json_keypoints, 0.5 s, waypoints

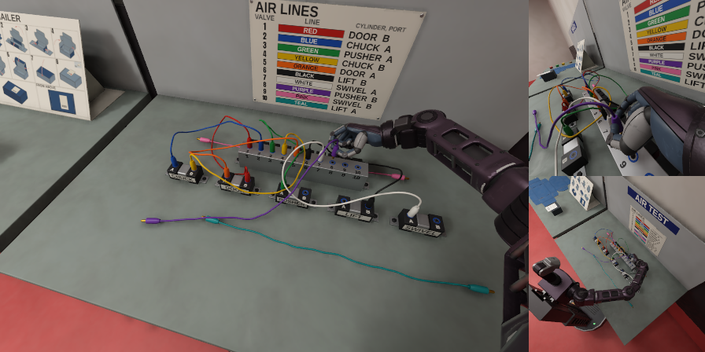R 569 -172 100, -33 74 -59, 91 42 0, 3, tips 14 27 90, 16 48 92, 5 38 53, -8 36 47, -18 35 43. Base. Head 0 50. Camera 128 -3 531, 64 0 -77, 0 -100 0
{"arm": {"points": [608.8, -260.1, 170.7, 558.1, -176.6, 100.1, 579.3, -166.9, 100.2], "thumb": [13.8, 27.2, 90.0], "index": [16.0, 48.3, 92.2], "middle": [5.3, 38.0, 52.5], "ring": [-8.3, 36.2, 47.1], "little": [-18.4, 35.3, 43.0]}, "base": [0.0, 0.0, 0.000], "head": [0.000, 0.872]}

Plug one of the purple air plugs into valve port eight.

{"arm": {"points": [608.4, -260.4, 157.1, 556.3, -176.1, 88.8, 574.4, -167.8, 88.1], "thumb": [14.8, 35.3, 86.4], "index": [17.2, 39.4, 87.3], "middle": [5.3, 38.0, 52.4], "ring": [-8.3, 36.4, 47.0], "little": [-18.2, 35.3, 43.0]}, "base": [0.1, 0.0, 0.000], "head": [0.002, 0.873]}
